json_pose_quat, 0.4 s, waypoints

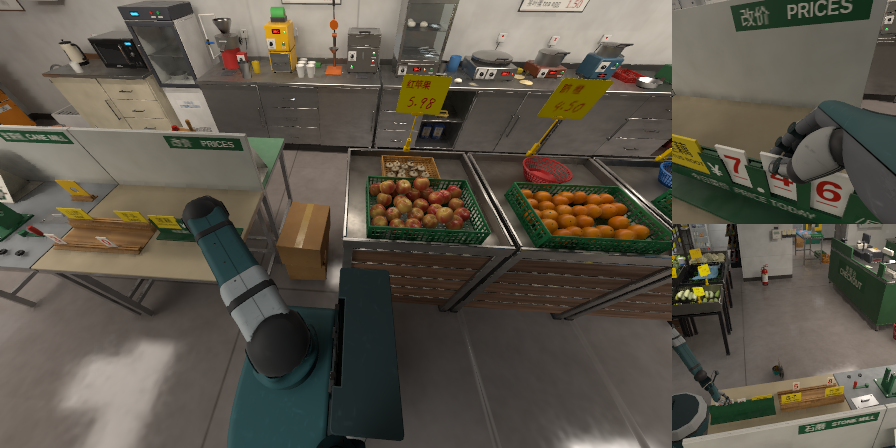R 620 -555 921, 72 -2 -70, -1 -100 2, 0, tips 14 40 124, 23 53 125, 5 53 126. Base. Head -86 50. Camera -54 96 1710, 4 -64 -77, -100 -7 0
{"arm": {"position": [0.620, -0.555, 0.921], "rotation": [0.011, 0.921, 0.001, 0.389], "gripper": 0.000, "thumb": [0.014, 0.040, 0.124], "index": [0.023, 0.053, 0.125], "middle": [0.005, 0.053, 0.126]}, "base": [0.000, 0.000, 0.000], "head": [-1.502, 0.874]}

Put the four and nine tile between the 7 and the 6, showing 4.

{"arm": {"position": [0.620, -0.555, 0.917], "rotation": [0.011, 0.921, 0.001, 0.390], "thumb": [0.017, 0.059, 0.117], "index": [0.021, 0.043, 0.120], "middle": [0.005, 0.043, 0.120]}}
